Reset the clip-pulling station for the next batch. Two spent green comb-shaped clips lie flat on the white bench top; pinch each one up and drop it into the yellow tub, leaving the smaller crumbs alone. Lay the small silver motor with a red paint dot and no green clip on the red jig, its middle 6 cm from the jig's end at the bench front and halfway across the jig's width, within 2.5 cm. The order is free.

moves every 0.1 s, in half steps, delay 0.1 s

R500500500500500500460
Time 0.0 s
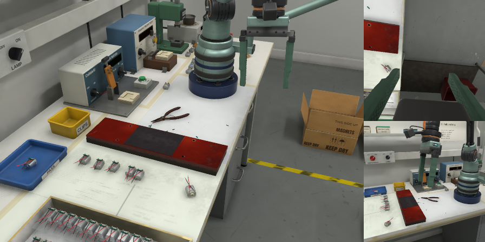C533 R548586416503598479595491470080

R500500500500526494460
R500500500501566486460
R500500500503590482471
R500500500503596479500
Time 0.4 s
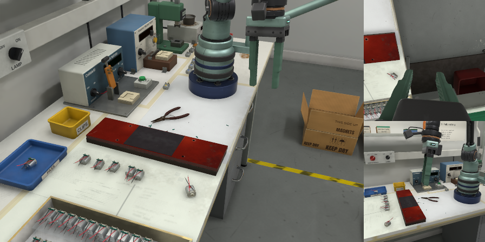C533 R548586416503598478574483435018

R500500500503600479500
R500500500503600479500
R488510508504582483500
R469526519502558490500
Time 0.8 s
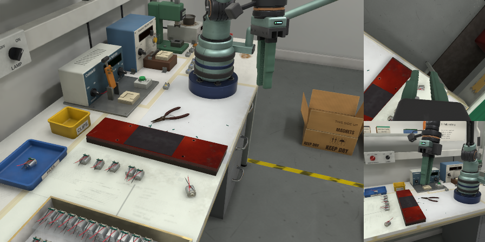C533 R547586417503598479511479403018

R458534525500542494500
R455538528500538494500
R455538528500538494500
R455538528500536494500
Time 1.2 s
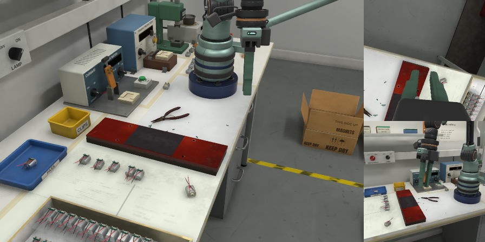C533 R538595423501598478479479404018

R456536525500536494500
R456536525500538494500
R457536527500538494500
R455534528500536494500
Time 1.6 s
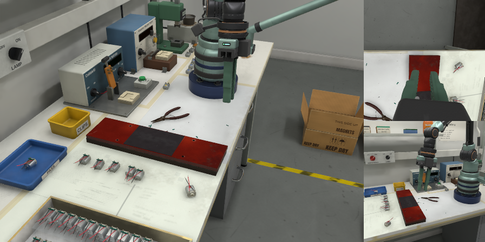C533 R529603429499598478452481414018

R456534525500536494500
R456534525499538496500
R457534527499538496500
R457534527500538494500
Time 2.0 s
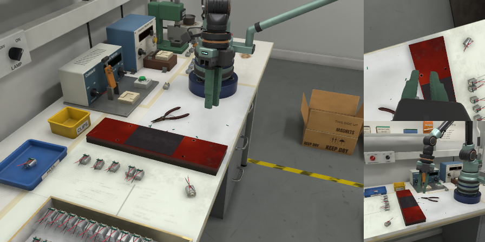C533 R519610434497598478429483432018

R457534524500536494500
R458534525499536496500
R458534525500538494500
R458534525502538496500
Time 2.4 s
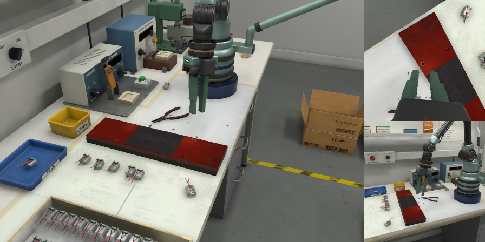C533 R511618440495598479412486455018

R458534525503536495500
R458532525503536495500
R460530524506536495500
R460530524508536493500
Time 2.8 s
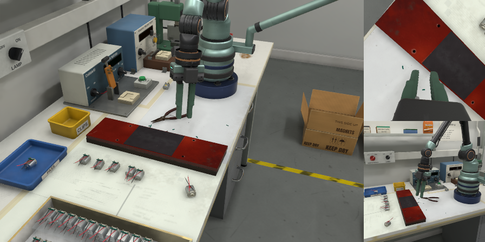C533 R502626445494599484402491481018

R461530523509536492500
R463530524512536492500
R464530523512534492500
R467528520512532492500
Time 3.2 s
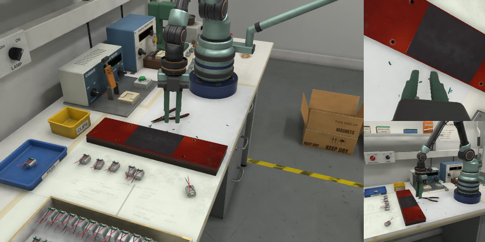C533 R494632450497600494400497507018

R472522516510528494500
R481516511507520496500
R490510506503510497500
R497504503502504499500
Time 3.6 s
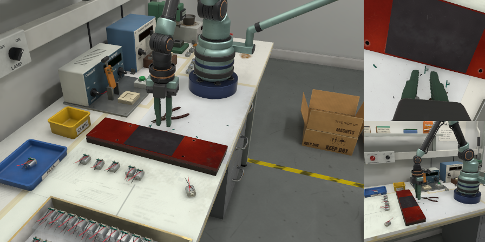C533 R490636453500600500403500523018

hold
hold
R499506498500506500500
R499516498500510500500
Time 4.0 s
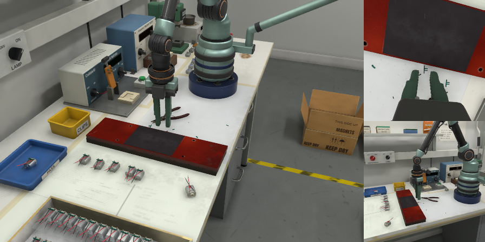C533 R489637453500600500403500525018

R499528498500508500500
R500534500
R500528500
R500518500
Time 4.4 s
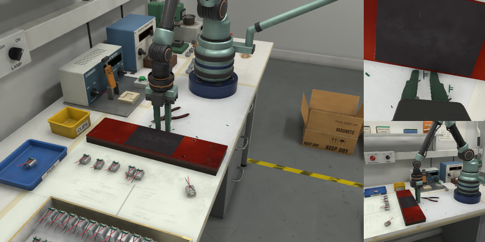C533 R489643452500600500404500529018

R500508500
hold
hold
R500504500500500500497
R500502500
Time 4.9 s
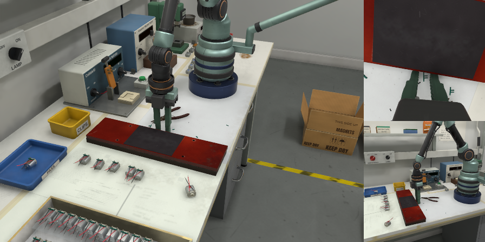C533 R489644452500600500404500529015

R500502500500500500497
hold
R500502500500500500497
hold
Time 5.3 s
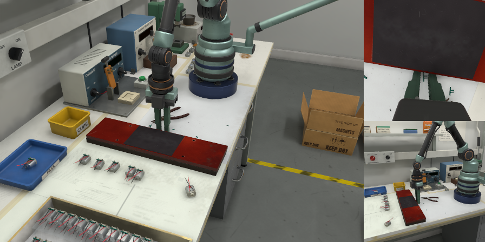C533 R489644452500600500404500529008

R500502500500500500497
hold
hold
R500476500497500503500
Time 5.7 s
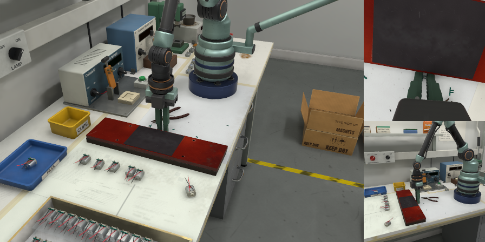C533 R489644452500600500404500529007

R497450500491502505500
R483438502482508510500
R466436503478516514500
R450446503476520515500
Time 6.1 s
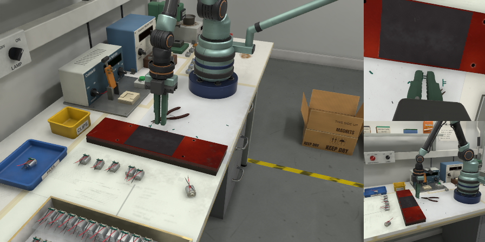C533 R485631453492599488406497535007

R440462504476522515500
R434478507475522517500
R430486508476522518500
R426492509478524517500
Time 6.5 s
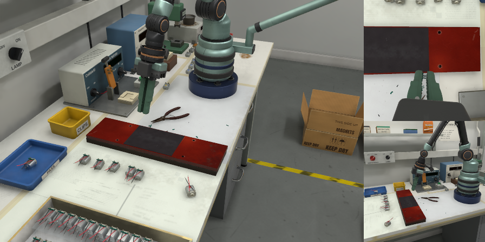C533 R472625453477593472414494551007

R420494508478526517500
R417494511478526517500
R411494511479528515500
R406494510481530511500
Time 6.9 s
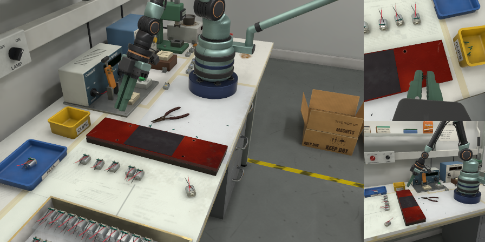C533 R454624455460584463427495568007

R401494511481532509500
R397500512484532506500
R396512511484530503500
R409532508489524502500
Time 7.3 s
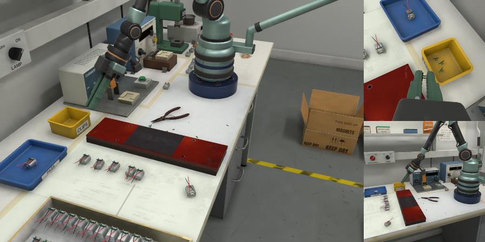C533 R432624456448577464445502584007

R429548506491518502500
R450550506496512501500
R471540504500506500511
R486524502500502500500
